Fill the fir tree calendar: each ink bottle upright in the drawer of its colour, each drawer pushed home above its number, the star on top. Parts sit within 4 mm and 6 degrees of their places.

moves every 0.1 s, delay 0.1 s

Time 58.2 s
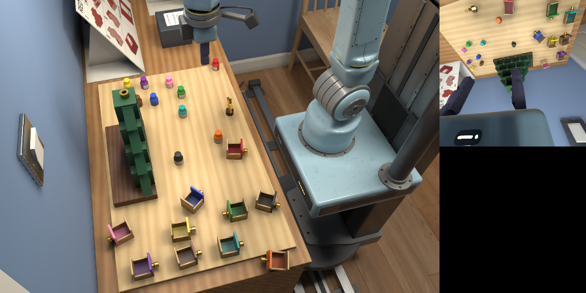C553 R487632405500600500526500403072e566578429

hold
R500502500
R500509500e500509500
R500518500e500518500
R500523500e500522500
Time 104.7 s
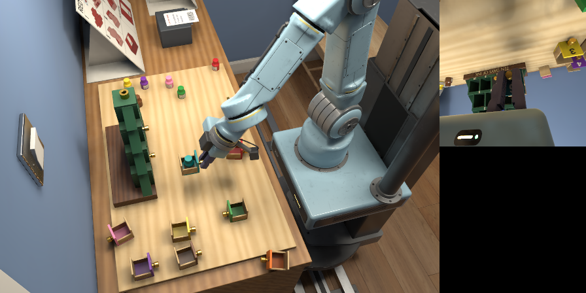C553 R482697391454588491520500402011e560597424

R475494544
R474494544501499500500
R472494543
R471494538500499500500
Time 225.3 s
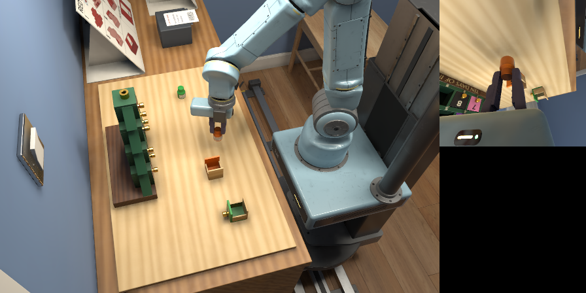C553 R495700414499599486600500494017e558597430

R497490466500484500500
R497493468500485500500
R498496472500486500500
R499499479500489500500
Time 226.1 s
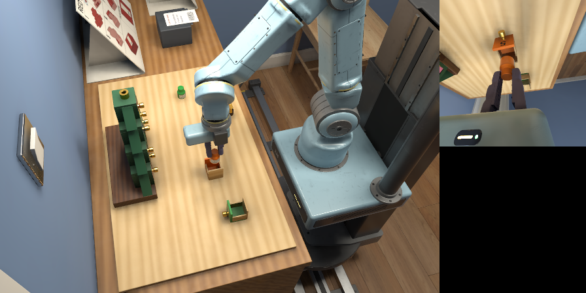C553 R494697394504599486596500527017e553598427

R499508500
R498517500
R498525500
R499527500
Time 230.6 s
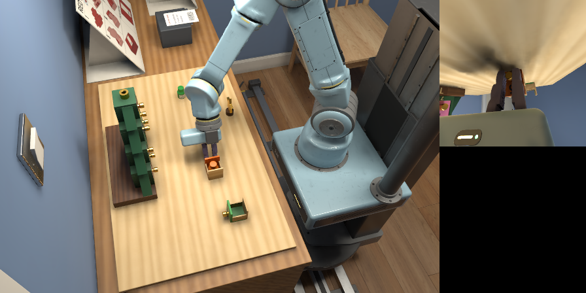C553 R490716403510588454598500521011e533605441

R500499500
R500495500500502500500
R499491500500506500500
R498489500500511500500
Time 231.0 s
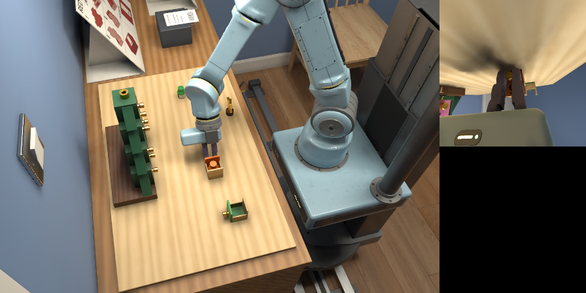C553 R490715403509588454598500518011e535604440

R496488500500515500500
R495487501500517500500
R494487501500517500500
R492488502500518500500
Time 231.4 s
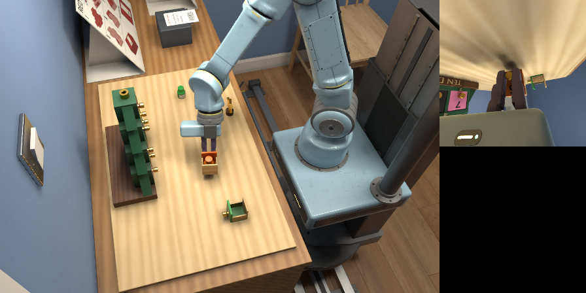C553 R488709403498588453600500496011e542601438

R490488502500519500500
R489489503500518500500
R489489503500518501500
R489490503500518501500
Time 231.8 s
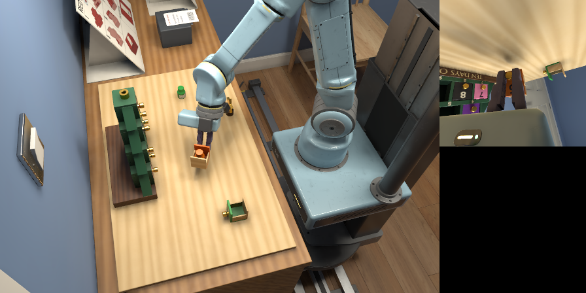C553 R484704404485588455595500468011e548599435

R489490503500518500500
R487491504500518500500
R487491504500518500500
R487492503500518500500
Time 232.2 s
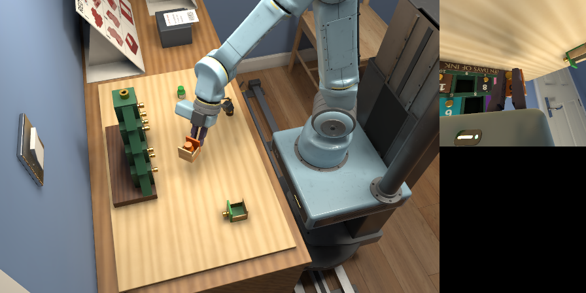C553 R479700406473588461582500443011e552598433

R487492503500518500500
R487492504500519500500
R486493504500519500500
R486493502500518500500
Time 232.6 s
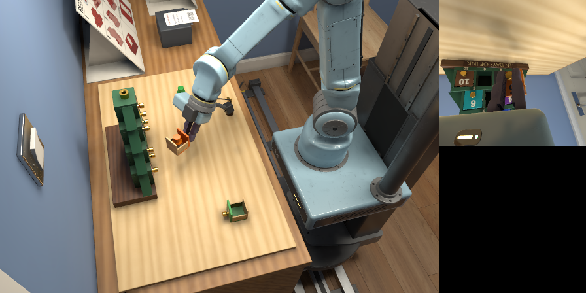C553 R473697408464588470563500423011e553598432

R486494502501518500500
R486495502501519500500
R486496501500519500500
R487497500500517500500
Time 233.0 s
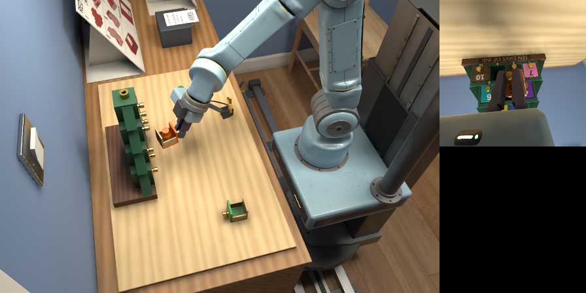C553 R467694408457588481540500408011e552598429

R488498500500515500500
R490499500500510500500
R493499499500505500500
R497499499500503500500
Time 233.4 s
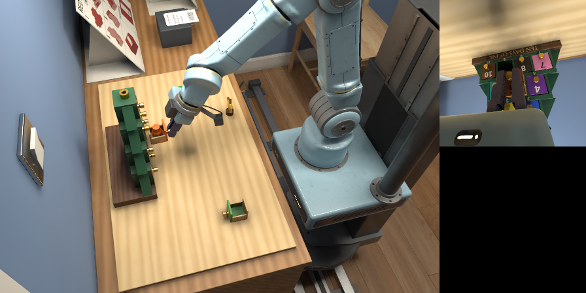C553 R462693408454588489523500403011e550599426

R499500499
hold
hold
hold
R500500500499500500500
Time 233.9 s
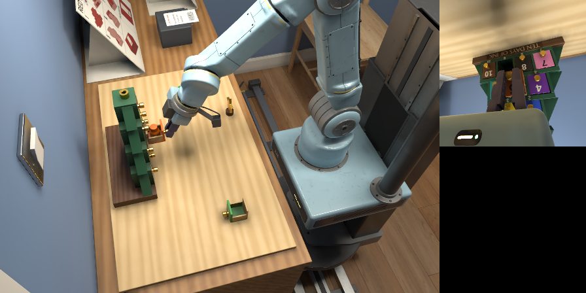C553 R462693408454588490521500402011e550599425

R498500500
R496499499499499500500
R495500498
R495500498
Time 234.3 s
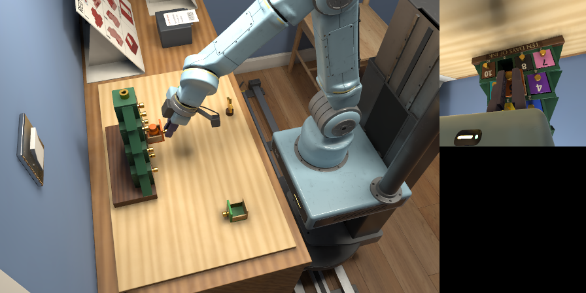C553 R461693407455588489522499403011e548599426

R494500498
R495499499
R495500499
R494500499
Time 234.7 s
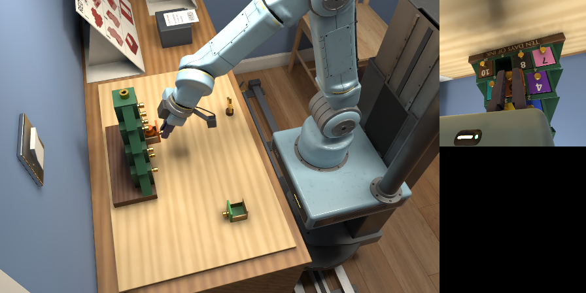C553 R458693407455588488522499403011e547600425

R494500498
R495500499
R495500499
R494500499
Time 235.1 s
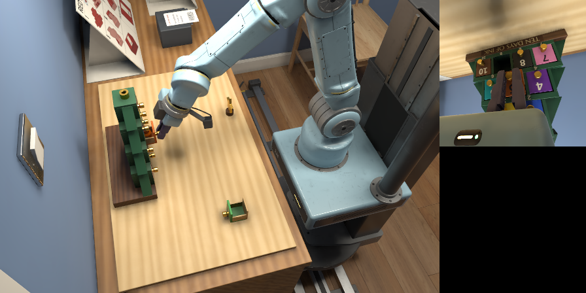C553 R456693406455588488522499403011e544601425

R494500498
R495500498
R495500498
R494500499
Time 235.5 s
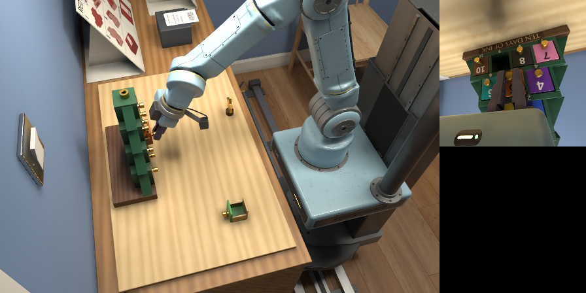C553 R453694406455588488522499403011e543601424

R494500499
R495499499
R495499498
R495500498
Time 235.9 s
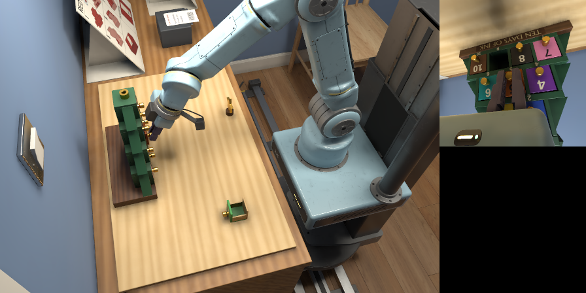C553 R451693405455588488522499403011e541602423

R496500499
R498500500
R498500500
R500500500
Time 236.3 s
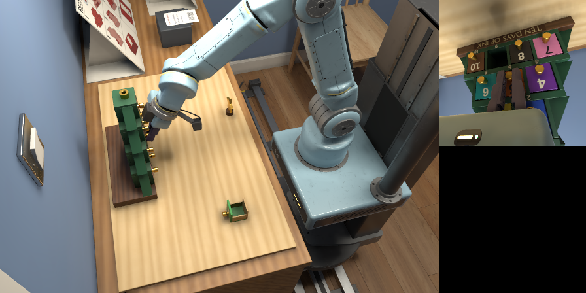C553 R450693405454588488522499403011e540602423

hold
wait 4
R500500500500500500510
hold
hold
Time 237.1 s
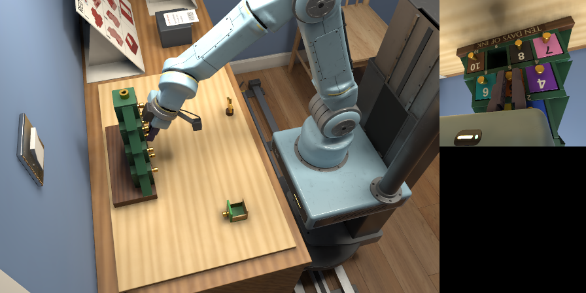C553 R450693405455588488522499403021e540602423

hold
hold
R501500500
R503500499
R508499500
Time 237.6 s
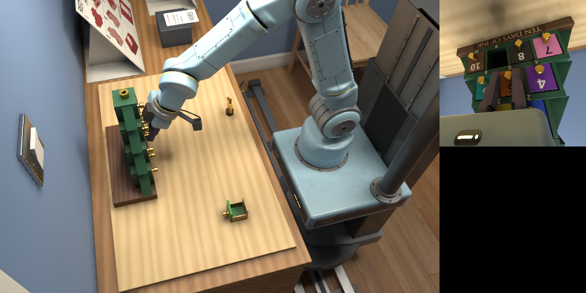C553 R450693405455588488522499403021e540602423

R515498502500498500500
R521498500501493498500
R525499495502487496532
R527500489502483495500
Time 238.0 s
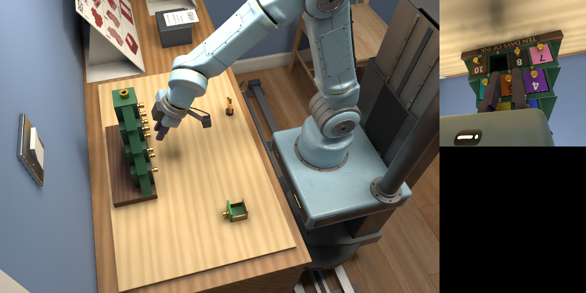C553 R459693404458590485532499405022e546600426

R527500486502482495500
R526500484502482494500
R526500483503481495500
R525501483503481495500
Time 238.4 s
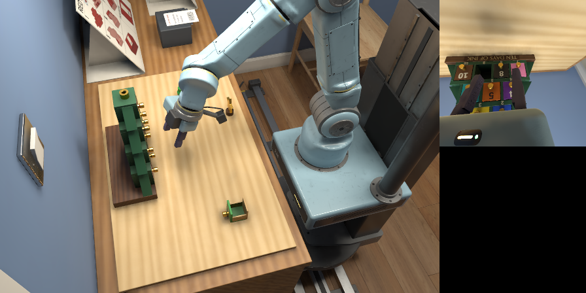C553 R470693397470593479557499418053e550599427

R525501482504482495500
R524501482504482496500
R524501482504482496500
R524501482504482496500
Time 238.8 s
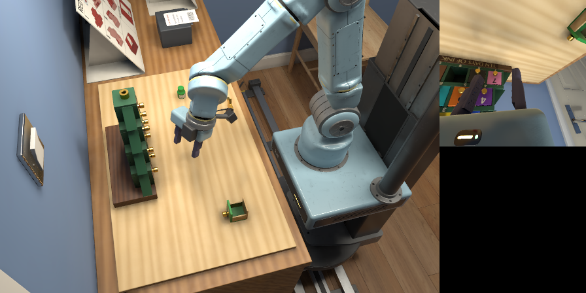C553 R481693389483596478577499437053e553598426

R523501482505481497500
R524501482505481497500
R523502482505482497500
R523502482505482498500
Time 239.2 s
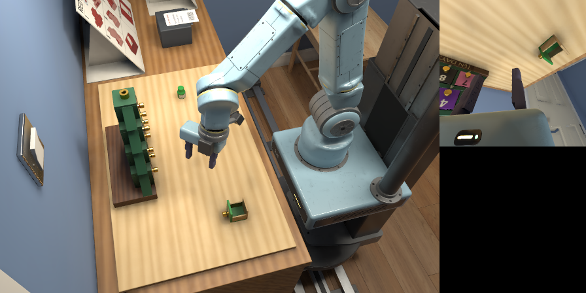C553 R491694381493598482592500460053e554598424

R523502482506481498500
R523502482506481499500
R522503482506482499500
R522503483505482499500
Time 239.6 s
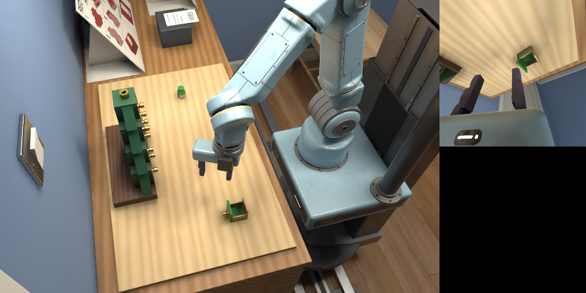C553 R501695373499599489599500488053e555598422

R522504483505482500500
R521507484506482500500
R518509485505483500500
R513509489504487500500
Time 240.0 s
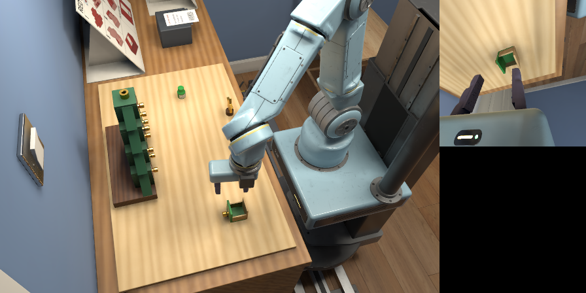C553 R510698366501600497599500515053e554599418

R508508494503491501500
R503506498
R501503500500499500500
R500500500
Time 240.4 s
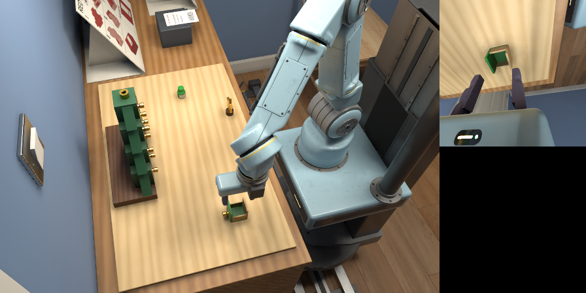C553 R513700364500600500597500523053e552599417

hold
hold
R500504500
R500509500
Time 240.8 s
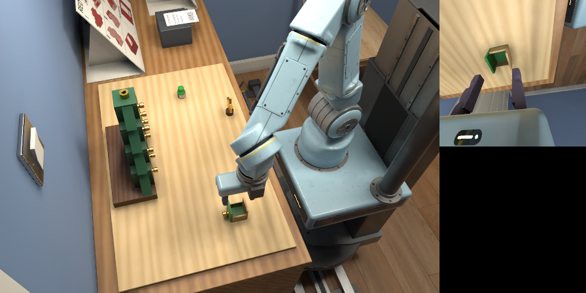C553 R513701364500600500597500523053e552599416

R500516500
R499522500
R499521500
R500514500499500500494
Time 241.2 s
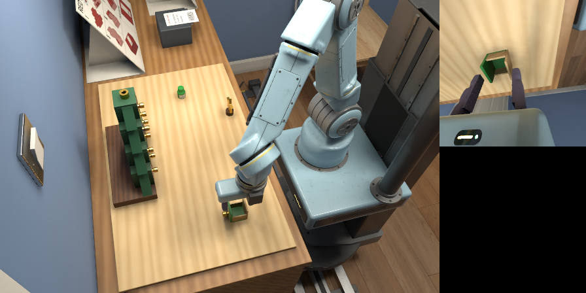C553 R512709364500600500597500523053e547601413

R499507500
R497504500500500500500
R497501499
R498500499
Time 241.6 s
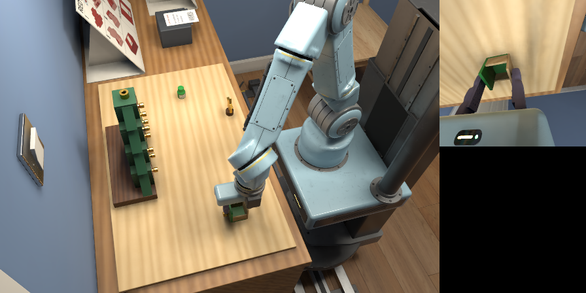C553 R511711364500600499597500523047e545602412

hold
R500500500500500500492
hold
hold
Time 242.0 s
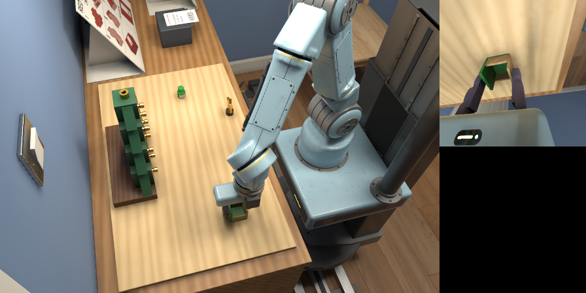C553 R511711364500600499597500523043e545602412

hold
hold
R500497501500501500495
R500492501500503500500
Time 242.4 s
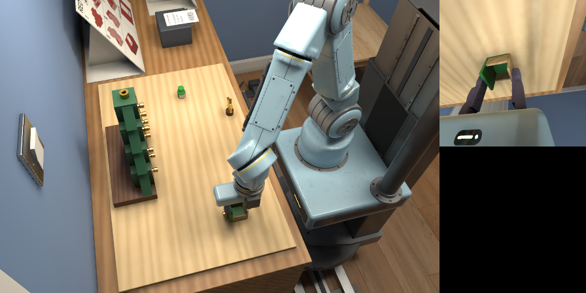C553 R511711364500600499597500522043e545602413

R497488505500507500500
R494487510500513500500
R492489515500517500500
R490492519500518500500
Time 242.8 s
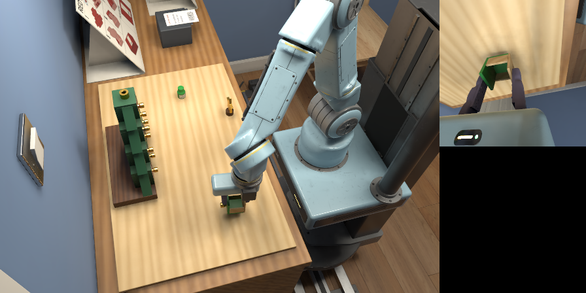C553 R509705368500600499600500505043e549600416

R489495521500518500500
R489496521501519500500
R489497521501519500500
R489498521500518501500
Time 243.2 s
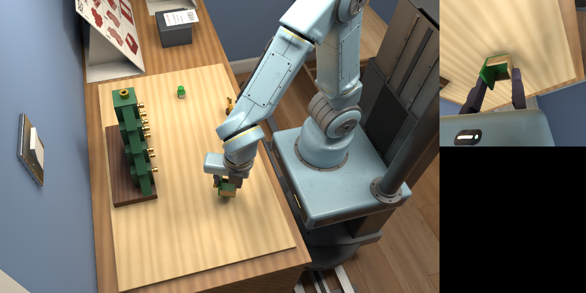C553 R504703378500600500597500477043e551599419

R490499521500518500500
R489499521500519500500
R489500521500519500500
R490500521501518500500
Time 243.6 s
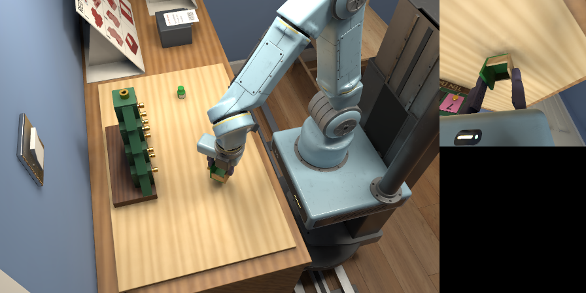C553 R500703387500600500587500450043e552599422

R489500521501519500500
R489500521500519500500
R488501522500519500500
R489502521500518500500
